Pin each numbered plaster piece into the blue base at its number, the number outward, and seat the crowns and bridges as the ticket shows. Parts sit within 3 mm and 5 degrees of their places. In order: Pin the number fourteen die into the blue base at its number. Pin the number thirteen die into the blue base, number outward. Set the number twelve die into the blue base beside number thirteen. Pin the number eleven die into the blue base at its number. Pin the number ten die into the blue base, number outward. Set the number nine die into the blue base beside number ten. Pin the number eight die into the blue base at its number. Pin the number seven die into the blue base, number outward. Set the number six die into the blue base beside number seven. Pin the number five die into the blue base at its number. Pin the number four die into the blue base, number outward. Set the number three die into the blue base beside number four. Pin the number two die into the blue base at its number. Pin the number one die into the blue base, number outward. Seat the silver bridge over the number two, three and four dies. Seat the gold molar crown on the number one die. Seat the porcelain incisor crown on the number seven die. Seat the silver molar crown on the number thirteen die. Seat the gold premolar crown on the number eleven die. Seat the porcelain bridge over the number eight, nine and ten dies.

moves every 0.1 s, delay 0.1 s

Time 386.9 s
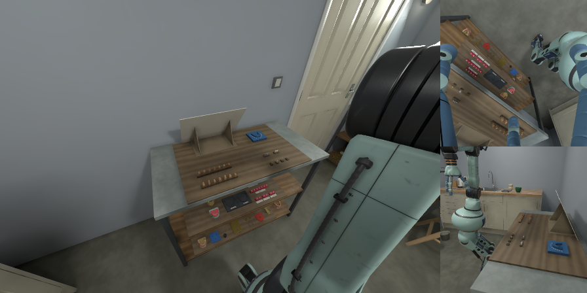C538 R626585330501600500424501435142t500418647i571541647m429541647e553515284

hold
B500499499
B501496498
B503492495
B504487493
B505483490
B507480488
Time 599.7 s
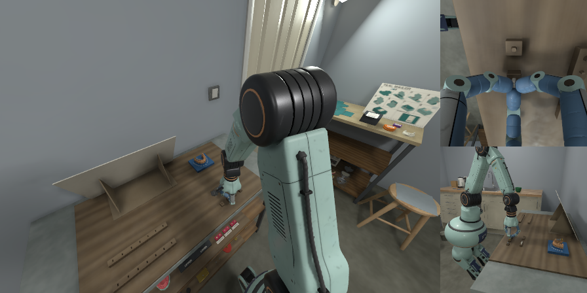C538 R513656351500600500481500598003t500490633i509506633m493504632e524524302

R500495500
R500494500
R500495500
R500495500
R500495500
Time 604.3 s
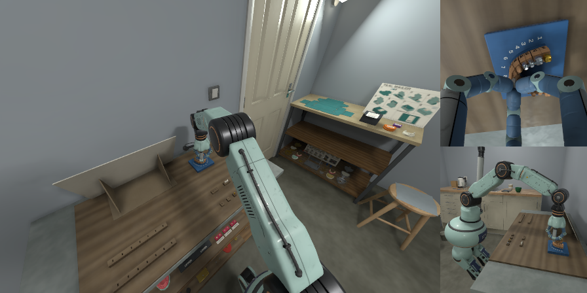C538 R476646408500600501499499600003t500490633i509507633m493504632e509555332

hold
R500501500
R500501500
R500502500
R500502500
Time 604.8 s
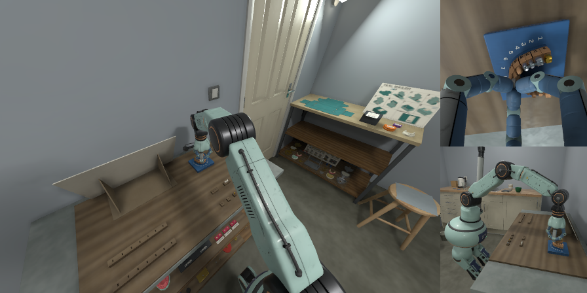C538 R476647408499600501499499600003t500490633i509507633m493504632e509555332

hold
R501501500
hold
R500501500
hold
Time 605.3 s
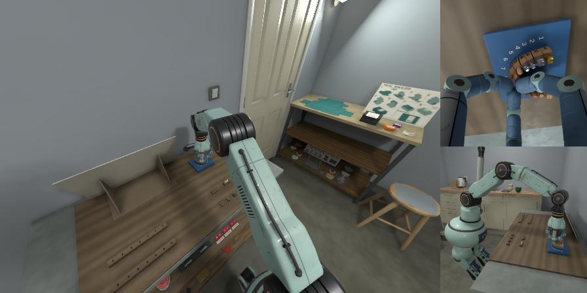C538 R477647408499600501499499600003t500490633i509507633m493504632e509555332

hold
hold
Rt500501499i499498499
Rt500501500i500499500
Rt500498500i502501500m498501500
Rt500496500i504502500m496502500
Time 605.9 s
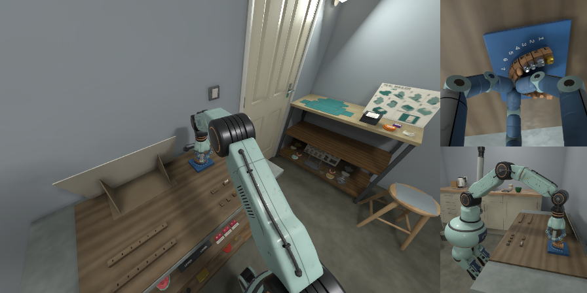C538 R476648408499600501499499600003t500490633i509507633m493504632e509555332

Rt500490500i508505500m492505501
Ri507503500m492505501
Rt500495499
Rm496502500
hold
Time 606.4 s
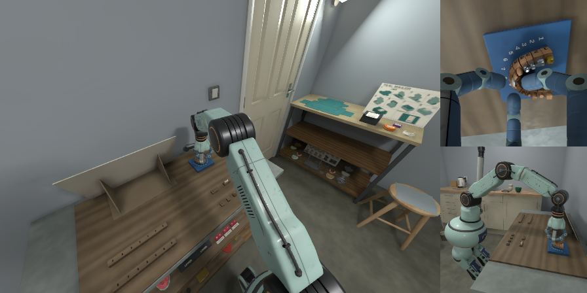C538 R477648408499600501499499600022t500480633i517510633m485509632e509555332

hold
hold
hold
R500496500
R501493499500501500500
R506493495500502500500
